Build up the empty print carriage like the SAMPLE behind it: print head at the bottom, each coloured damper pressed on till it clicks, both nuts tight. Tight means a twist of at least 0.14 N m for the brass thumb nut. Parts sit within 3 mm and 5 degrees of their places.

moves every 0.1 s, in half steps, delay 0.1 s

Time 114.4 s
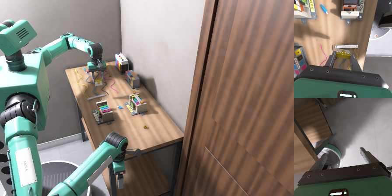C534 R474731429500600500526500403110e417686356 L427701585500600500405500470045e371663658

L532500390500486500500e624508452
L530500398500486500500e612504447
L526508407497488499500e595506445
L521520421497490499500
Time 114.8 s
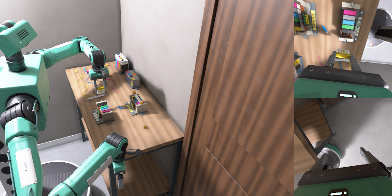C534 R474731429500600500526500403110e417686356 L434702564500600500408500461045e394664647

L516538437499492498500
L508550464
L501558488
L496554502
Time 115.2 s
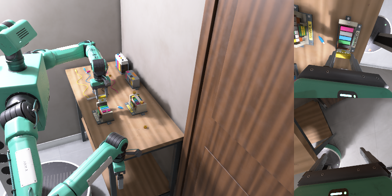C534 R474731429500600500526500403110e417686356 L436712555500600500409500458045e402669641

L496546502
L498524501
L498508501500500500500
hold
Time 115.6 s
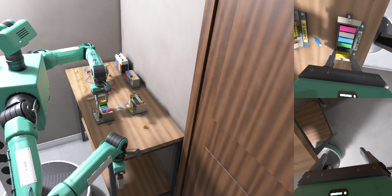C534 R474731429500600500526500403110e417686356 L436718555500600500409500457045e401673641

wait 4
L497498504
hold
L496498502
hold
